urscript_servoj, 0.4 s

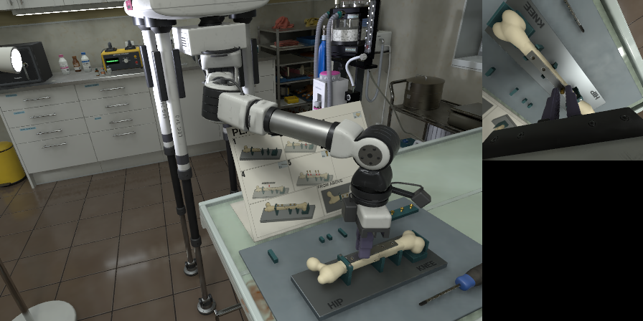R joints 28 96 -100 58 -80 84 -30, 903 5 90, 0 0 -100, 86 -51 0, 13. Torso joints 670. Base. Camera 1256 -398 552, -82 35 -45, 43 90 -7
servoj([0.4920, 1.6693, -1.7517, 1.0195, -1.3931, 1.4701, -0.5317])
rq_move(226)
set_torso([0.670])
set_base([0.000, 0.000, 0.0000])

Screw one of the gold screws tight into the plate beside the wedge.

servoj([0.4971, 1.6515, -1.7177, 1.0228, -1.4269, 1.4861, -1.4392])
